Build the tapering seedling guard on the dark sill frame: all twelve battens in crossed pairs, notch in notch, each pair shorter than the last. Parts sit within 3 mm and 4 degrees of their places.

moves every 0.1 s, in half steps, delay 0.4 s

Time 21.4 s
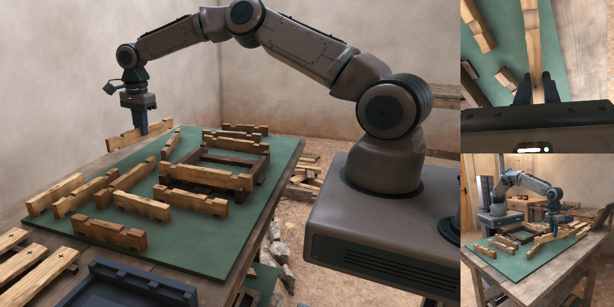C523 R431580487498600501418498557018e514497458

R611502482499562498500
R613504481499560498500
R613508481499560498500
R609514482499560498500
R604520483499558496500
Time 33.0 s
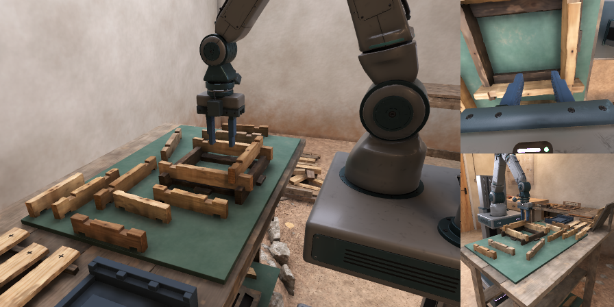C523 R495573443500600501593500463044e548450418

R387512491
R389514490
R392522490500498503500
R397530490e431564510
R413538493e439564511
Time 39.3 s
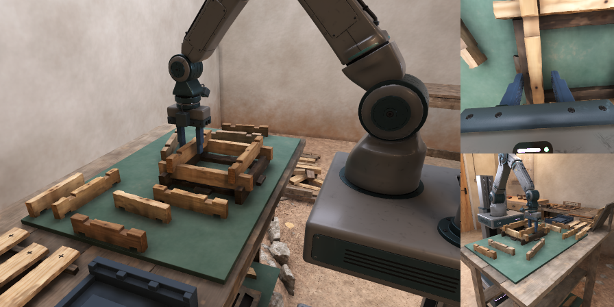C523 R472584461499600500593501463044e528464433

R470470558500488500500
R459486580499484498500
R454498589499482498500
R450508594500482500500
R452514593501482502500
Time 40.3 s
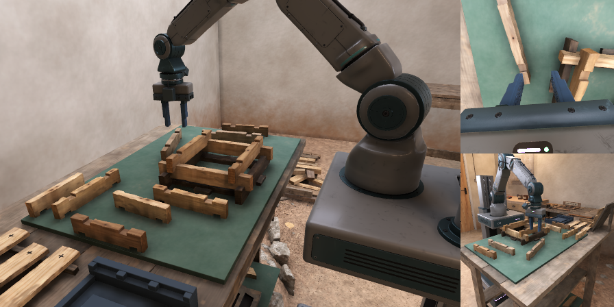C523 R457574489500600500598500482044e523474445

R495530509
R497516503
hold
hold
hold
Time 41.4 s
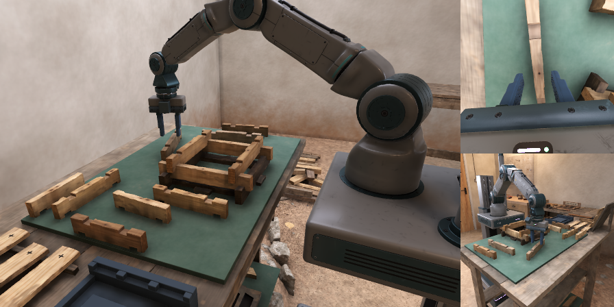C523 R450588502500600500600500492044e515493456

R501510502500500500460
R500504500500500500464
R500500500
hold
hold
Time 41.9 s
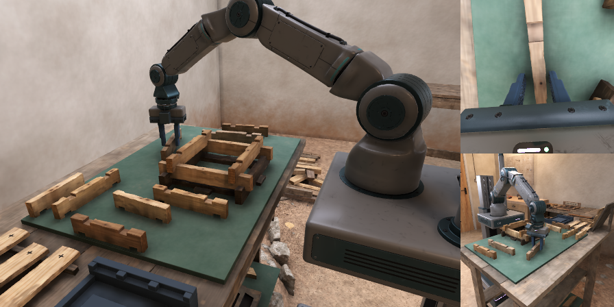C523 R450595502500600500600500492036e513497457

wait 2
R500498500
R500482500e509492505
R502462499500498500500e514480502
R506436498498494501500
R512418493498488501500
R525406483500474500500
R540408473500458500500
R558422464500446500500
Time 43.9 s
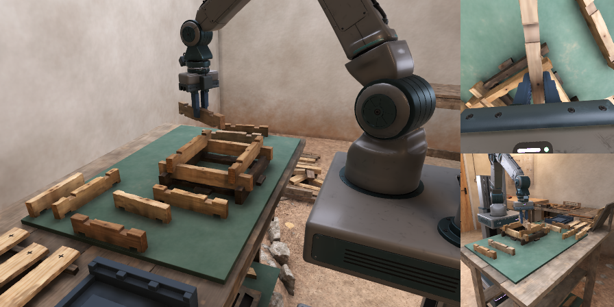C523 R481565482499600501573500569018e544460444

R518526488498488501500
R506516495
R502506499499498498500
hold
R500500500
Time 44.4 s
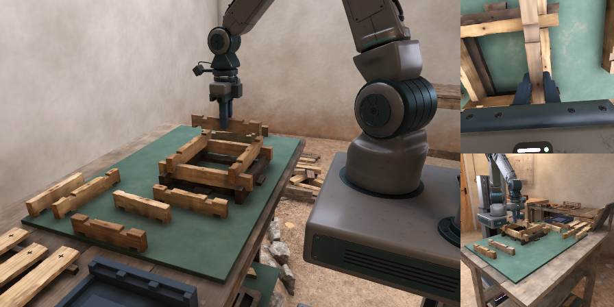C523 R498570471500600501540500592018e555453438

hold
R504502499500502500500
R504508499
R504516499500502500500e499506511
R502524499e495508517
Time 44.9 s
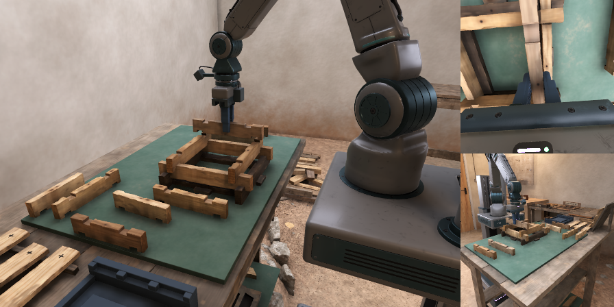C523 R499573470500600500537500593018e554454439

R500522500
R500518500
hold
hold
hold
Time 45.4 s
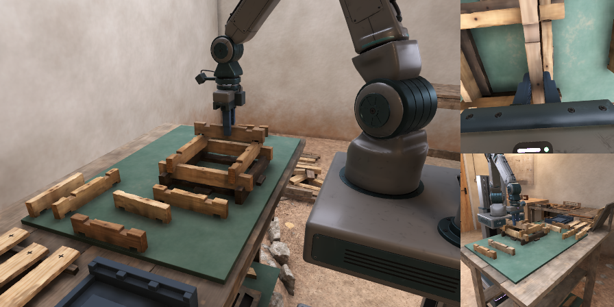C523 R500576470500600500538500593018e554455441

R500500500500500500526
hold
hold
hold
R500498500
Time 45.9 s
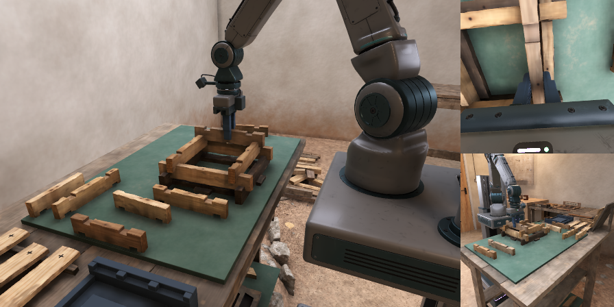C523 R500578470500600500538500593018e553456442

R500484500
R500468503
R499452508
R501448520
R502458544500496500500
R504474572500494500500
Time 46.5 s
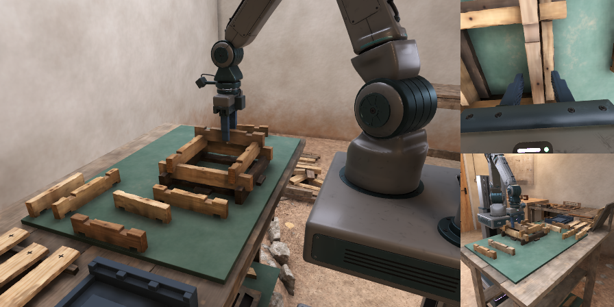C523 R500577470500600500538500593044e553455441

R503492596500494500500
R503504606500494500500
R504516610500494500500
R504526610501492502500
R504542600501492502500
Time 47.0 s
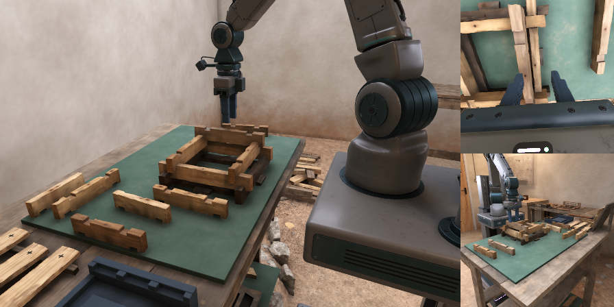C523 R500566479500600500536500593044e557454441

R503556587501494502500
R502564563500496500500e492554560
R500564538
R499552518501498502500
R499536506
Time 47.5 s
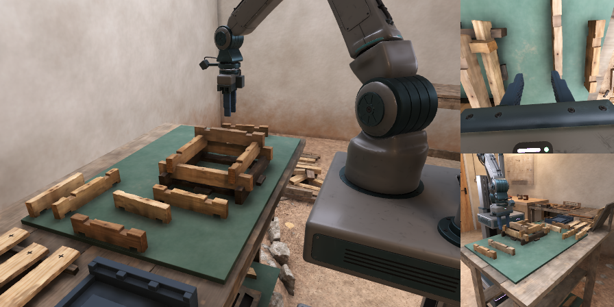C523 R501570504500600500530500595044e555464457

R498518501
R500506500
hold
hold
R502514499
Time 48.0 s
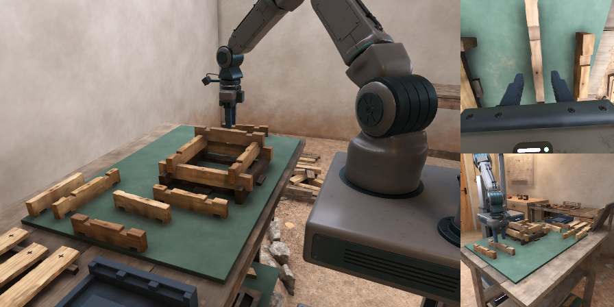C523 R501585516500600500527500596044e553475468

R502530499
R502542499
R502544499
R503534500
R502524499
R500510500
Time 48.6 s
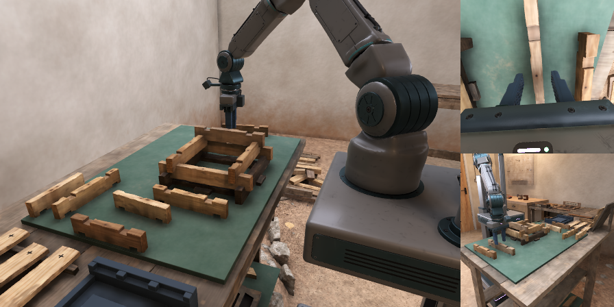C523 R501589516500600500527500596044e552476469

hold
hold
R500500500500500500460
R500500500500500500460
R500500500500500500470
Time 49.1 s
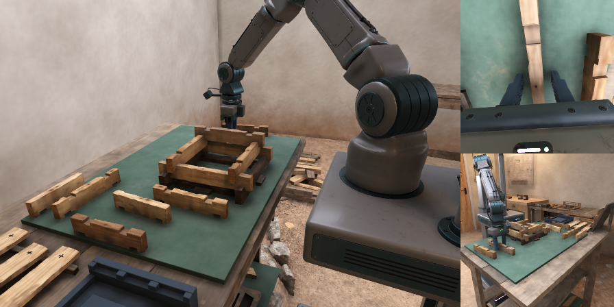C523 R502597516500600500527500596044e550480472

hold
R500490500
R500474500
R499452496
R497428487
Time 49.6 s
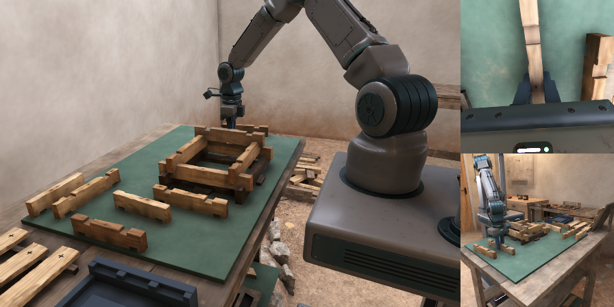C523 R502597516500600500527500596018e550480472

R495416471
R489412452500502500500
R485420430499504498500
R482432414499504498500
R479448404
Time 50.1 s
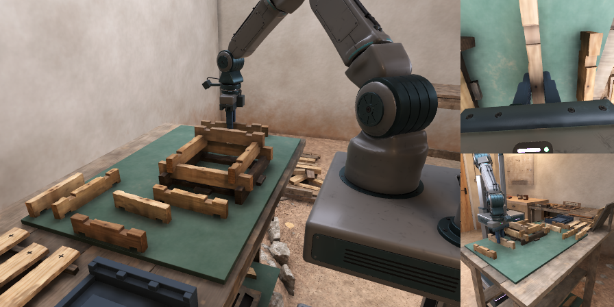C523 R501585514499600500527500596018e552475468

R478460400500504500500
R478470397
R479478394499504498500
R479484394499504498500e501476450
R476488394500504500500e501478453
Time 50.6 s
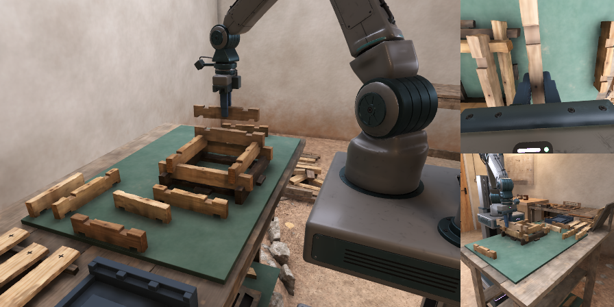C523 R497568494500600500530500595018e554461452

R477492392500504500500
R476496391
R477502392499504498500
R478508397500504500500
R482522407500504500500
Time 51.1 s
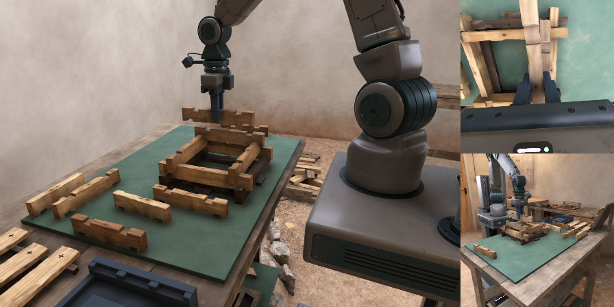C523 R491563466500600500534500594018e554453437

R485536427
R491540453
R495536478
R498524494
hold
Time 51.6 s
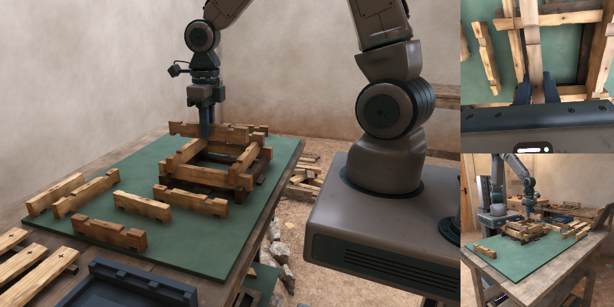C523 R485566440500600501537499593018e551450427

hold
hold
hold
R500500500
R502504499500502500500
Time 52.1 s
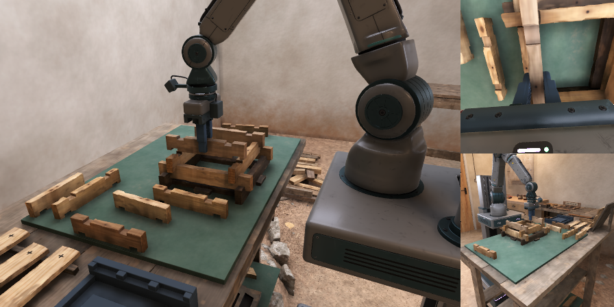C523 R484573436500600500537500593018e546453428

R503508497
R502516499501502502500
R500522500
R500524500
R500520500
R500514500
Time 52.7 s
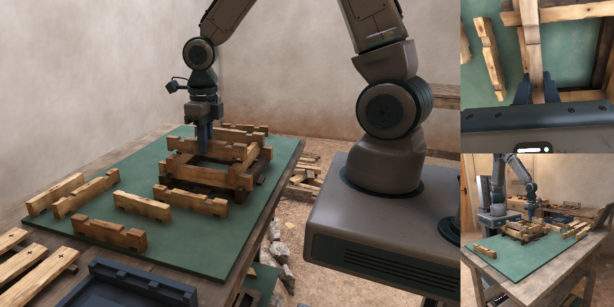C523 R485574436500600500538500593018e546453428

hold
hold
R500500500500500500526
hold
hold
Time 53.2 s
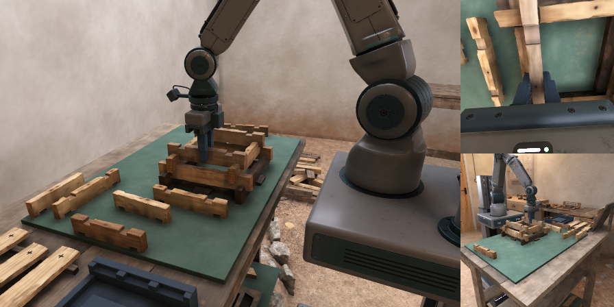C523 R485579436499600501538500593018e543454429

hold
R501498502
R501486502
R502468499
R498450494
R494444487
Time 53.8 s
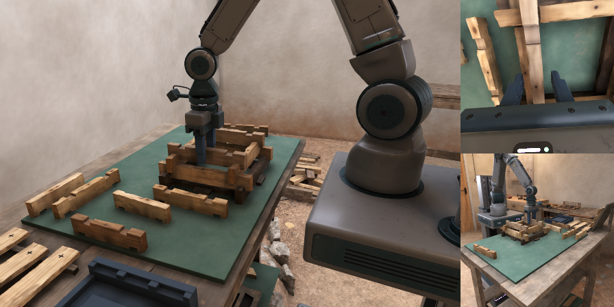C523 R485579436499600501538500593044e542454429

R488456469
R481474451499502498500
R472498430499504498500e480506491
R467518418
R471542423499502498500
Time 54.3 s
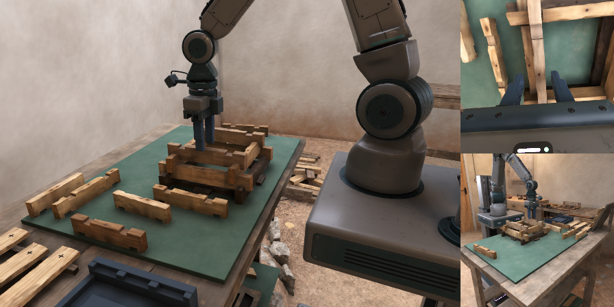C523 R484569434499600501538500593044e548451426

R475560438499504498500
R483568460
R492564478
R500550490
R500536497
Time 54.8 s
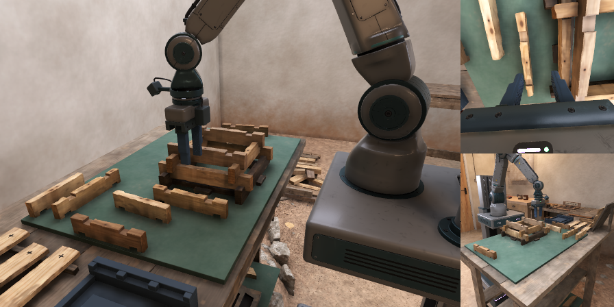C523 R478571417500600500540500592044e542453422

R500518500
hold
hold
R498514501
R498530501
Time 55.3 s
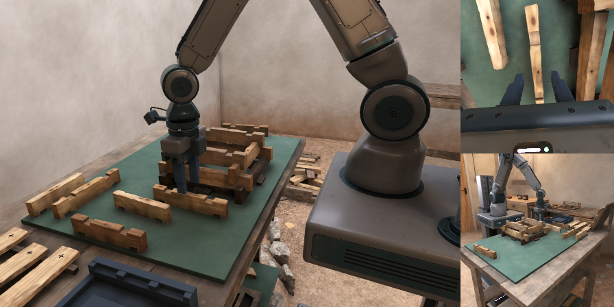C523 R475586411500600500541500591044e530459423

R497542500
R500542500
R500534500
R500524500501500502460
R500510500501500502460
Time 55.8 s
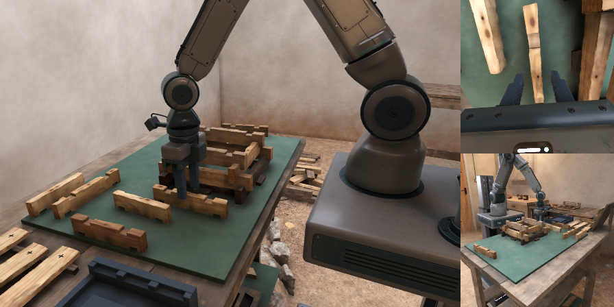C523 R475589411500600500541500591044e527461423

R502502499500500500460
R500500500500500500483
hold
hold
hold
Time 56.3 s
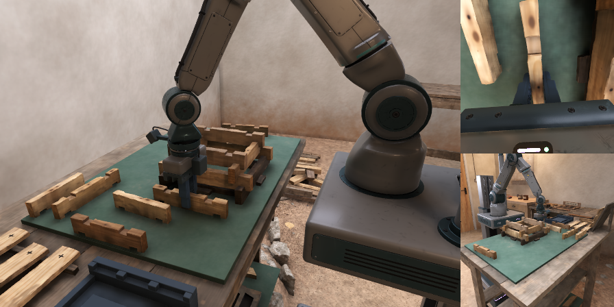C523 R475597411500600500541500591017e522465422

hold
R500496500
R500482500
R501462502500502500500
R503434503500504500500
R505414506500510500500
R510404512500528500500e572456493
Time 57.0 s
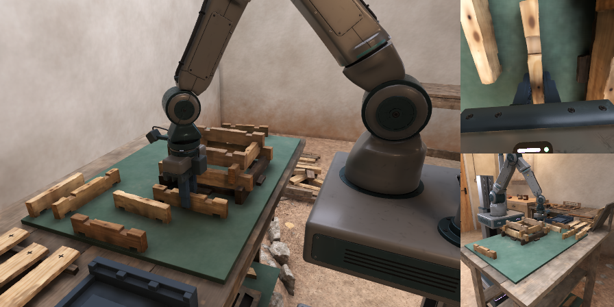C523 R475596411500600500541500591018e522465422

R518404519499544498500
R524414527499554498500
R529428533500560500500
R537446542502562499500
R545458549500562497500
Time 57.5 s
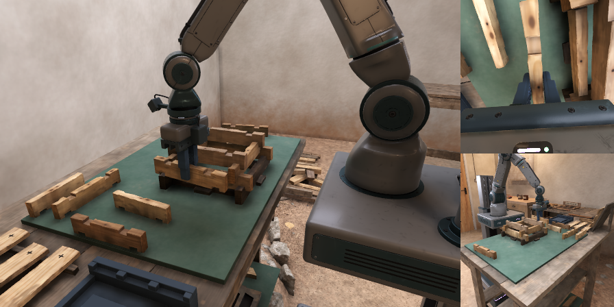C523 R476579413499600500550500587018e535456421

R550472555499562498500
R552484558500562500500
R552494561502562499500
R552500561502560499500
R553506560502560499500
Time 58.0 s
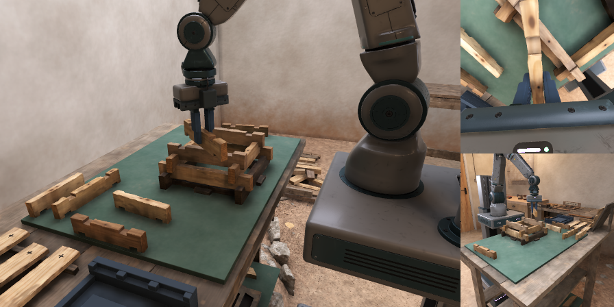C523 R486561423500600500590500544018e552448416

R552510558500560500500
R546516550500554500500
R535522541500544500500
R524526527502528499500
R513526516502514499500
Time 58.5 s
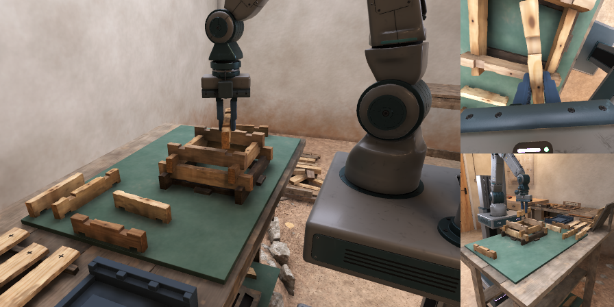C523 R500561439500600500600500490018e561445413

R504516505
R500506500500502500500
hold
hold
R500504500
